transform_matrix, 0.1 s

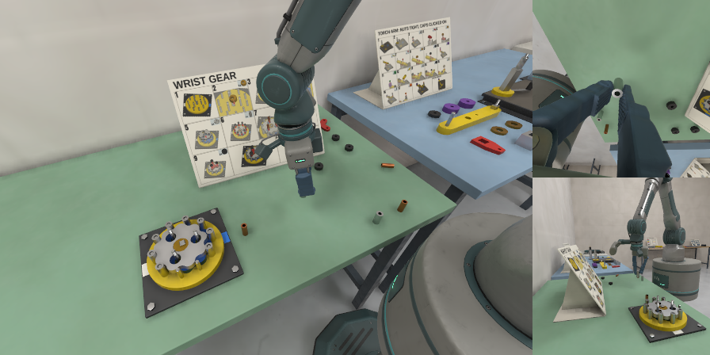R 416 60 109, -13 -16 -98, 75 -66 1, 14. Camera 175 368 499, 57 -45 -69, -65 -76 -4
matrix: 0.651 0.748 -0.127 0.416 0.731 -0.663 -0.160 0.060 -0.204 0.011 -0.979 0.109; gripper: 0.014

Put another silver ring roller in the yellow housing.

matrix: 0.478 0.874 -0.089 0.436 0.857 -0.486 -0.173 0.121 -0.194 0.006 -0.981 0.110; gripper: 0.009
